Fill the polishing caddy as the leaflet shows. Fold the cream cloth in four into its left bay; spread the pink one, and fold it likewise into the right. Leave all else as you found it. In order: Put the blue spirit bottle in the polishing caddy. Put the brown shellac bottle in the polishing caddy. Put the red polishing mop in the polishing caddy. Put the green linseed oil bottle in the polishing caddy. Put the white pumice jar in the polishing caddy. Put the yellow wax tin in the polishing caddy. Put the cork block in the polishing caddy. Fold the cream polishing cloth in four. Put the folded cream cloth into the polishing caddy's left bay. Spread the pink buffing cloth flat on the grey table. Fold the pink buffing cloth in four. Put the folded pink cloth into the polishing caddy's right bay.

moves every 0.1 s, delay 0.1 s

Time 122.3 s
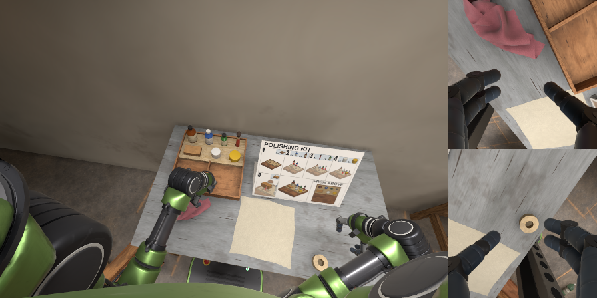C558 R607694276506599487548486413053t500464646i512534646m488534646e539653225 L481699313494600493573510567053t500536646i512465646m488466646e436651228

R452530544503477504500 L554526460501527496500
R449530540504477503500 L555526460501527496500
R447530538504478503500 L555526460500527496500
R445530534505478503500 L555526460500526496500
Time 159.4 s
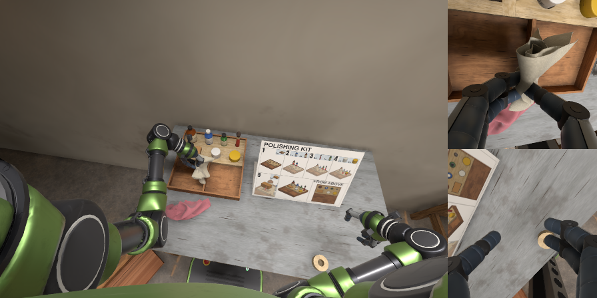C558 R615688282505599512550508414053t500464646i512535647m488535647e543654229 L466709355525597495595475484000t500508644i512495647m488493647e443652275

L487532503
L484529503500500497500
L481527503
L481526502
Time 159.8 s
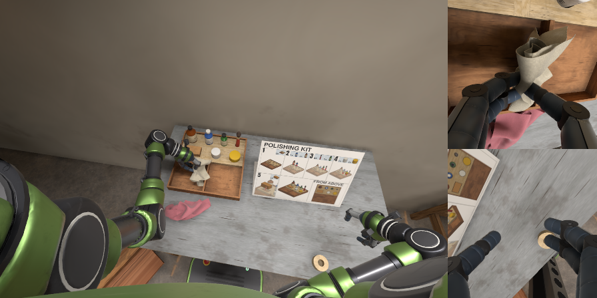C558 R615688282505599512550508414053t500464646i512535647m488535647e543654228 L462719356528596495594471484000t500508644i512495647m488493647e442650278

L480525503501500502500
L481523503501500504500
L481521503501500507500
L482520502502500509500
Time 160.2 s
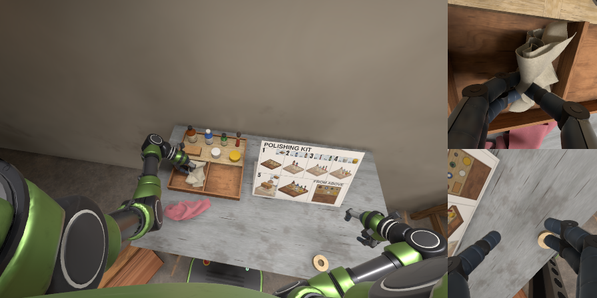C558 R615688282505599512550508414053t500464646i512535647m488535647e543654228 L455728358527596495595473484000t500508644i512495647m488493647e439649283

L483518502502500510500
L485516501502500509500
L490510501501500507500
L495505500
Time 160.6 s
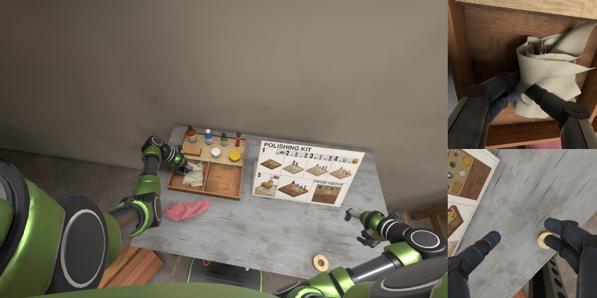C558 R615688282505599512550508414053t500464646i512535647m488535647e543654228 L448735359515599497597485483000t500508644i512495647m488493647e439648286

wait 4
Lt500471481i500524485m500525485
Lt500483490i500513492m500514492
Lt500504499i500494498m500495498
Lt500516502i500484500m500484500
